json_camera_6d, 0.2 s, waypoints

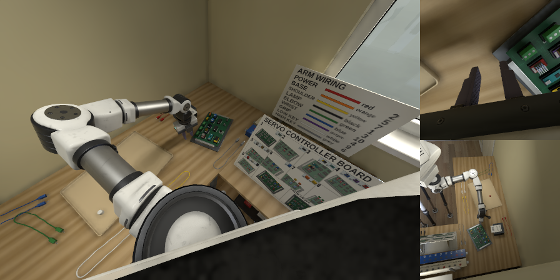R -120 -25 771, 0 57 82, 82 -47 33, 30. Base. Head -15 55. Camera 688, 0 -57 -82
{"arm": {"position": [-0.120, -0.025, 0.771], "rotation": [-0.577, -0.668, 0.469, 0.817, -0.474, 0.328], "gripper": 0.030}, "base": [0.000, 0.000, 0.000], "head": [-0.262, 0.959]}

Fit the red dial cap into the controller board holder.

{"arm": {"position": [-0.243, 0.008, 0.747], "rotation": [-0.577, -0.668, 0.470, 0.817, -0.474, 0.329], "gripper": 0.030}, "base": [0.000, 0.000, 0.000], "head": [-0.257, 0.947]}
